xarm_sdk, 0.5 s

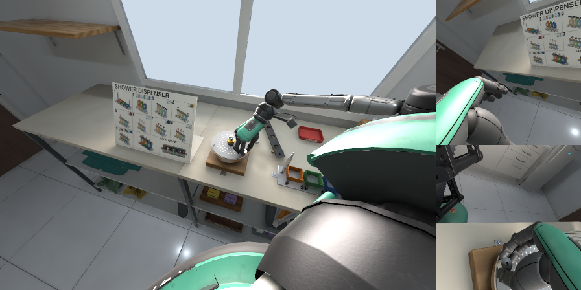R 353 -351 110, 1 0 -100, 2 100 0, 12, tips 16 33 124, 24 60 126, 5 62 126, -10 43 56, -22 42 51. L 380 197 391, 0 0 -100, -100 0 0, 96, tips 15 12 123, 21 -106 124, 4 -106 125, -13 -107 122, -28 -104 102. Base. Head -32 45. Camera 82 -43 556, 58 -37 -72, -53 -85 2
right.set_servo_cartesian([353.3, -350.8, 110.1, -179.8, 0.3, 178.9])
right.set_gripper_position(109)
right.move_thumb(15.8, 33.2, 124.2)
right.move_index(24.1, 59.6, 125.5)
right.move_middle(5.4, 61.5, 125.6)
right.move_ring(-9.7, 42.9, 55.8)
right.move_little(-21.8, 42.0, 50.9)
left.set_servo_cartesian([380.2, 196.5, 391.1, -179.9, 0.0, -90.0])
left.set_gripper_position(850)
left.move_thumb(15.1, 12.0, 123.1)
left.move_index(21.1, -105.7, 124.2)
left.move_middle(4.0, -106.2, 125.3)
left.move_ring(-12.5, -106.9, 121.6)
left.move_little(-28.1, -104.4, 102.2)
base.move(0.0, 0.0, 0.0)
head.move(-31.9, 45.0)

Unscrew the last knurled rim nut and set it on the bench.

right.set_servo_cartesian([354.0, -351.5, 110.9, -179.6, -0.7, 243.7])
right.set_gripper_position(3)
right.move_thumb(15.5, 52.3, 117.3)
right.move_index(22.2, 49.2, 121.8)
right.move_middle(5.3, 50.6, 120.8)
right.move_ring(-9.8, 43.2, 55.6)
right.move_little(-21.4, 41.9, 51.2)
left.set_servo_cartesian([380.4, 196.3, 391.1, -180.0, 0.0, -90.0])
